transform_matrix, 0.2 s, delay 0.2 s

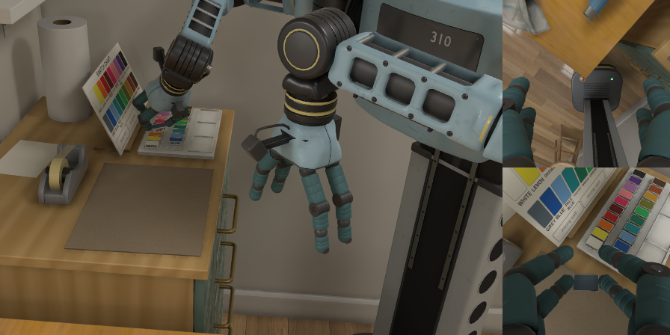R 341 -452 918, -5 -63 -77, -100 9 -1, 24, tips 19 -20 131, 19 20 131, -19 21 131, -19 -22 132. L 431 93 1027, 0 0 -100, 0 -100 0, 112, tips 19 66 131, 19 -66 131, -19 -66 131, -19 66 131. Base. Camera 872 551 1446, -54 -68 -49, -80 59 6
right matrix: -0.081 -0.995 -0.050 0.341 -0.767 0.094 -0.634 -0.452 0.636 -0.013 -0.771 0.918; gripper: 0.024; thumb: 0.019 -0.020 0.131; index: 0.019 0.020 0.131; middle: -0.019 0.021 0.131; ring: -0.019 -0.022 0.132
left matrix: 1.000 0.000 -0.002 0.431 0.000 -1.000 0.002 0.093 -0.002 -0.002 -1.000 1.027; gripper: 0.112; thumb: 0.019 0.066 0.131; index: 0.019 -0.066 0.131; middle: -0.019 -0.066 0.131; ring: -0.019 0.066 0.131
base: 0.000 0.000 0.000

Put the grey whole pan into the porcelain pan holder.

right matrix: -0.330 -0.902 -0.277 0.288 -0.692 0.431 -0.579 -0.483 0.642 0.000 -0.767 0.894; gripper: 0.025; middle: -0.019 0.019 0.131; ring: -0.019 -0.018 0.131
left matrix: 1.000 0.000 -0.001 0.431 0.000 -1.000 0.001 0.093 -0.001 -0.001 -1.000 1.027
